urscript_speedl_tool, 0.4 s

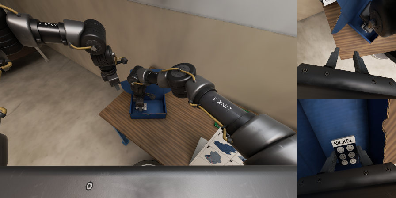R -54 661 416, 0 100 0, 1 0 -100, 54. L -181 456 428, 0 98 17, 43 16 -89, 39. Base. Head 0 54. Camera 712, 0 81 59, 100 0 0

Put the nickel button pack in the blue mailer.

speedl(in_tool([-0.001, -0.001, 0.048, 0.00, 0.00, 0.00]), a=5) # right
rq_move(137) # right
speedl(in_tool([0.000, 0.000, 0.000, 0.00, 0.00, 0.00]), a=5) # left
rq_move(164) # left
set_base([0.000, 0.000, 0.000])
set_head([0.00, 0.00])
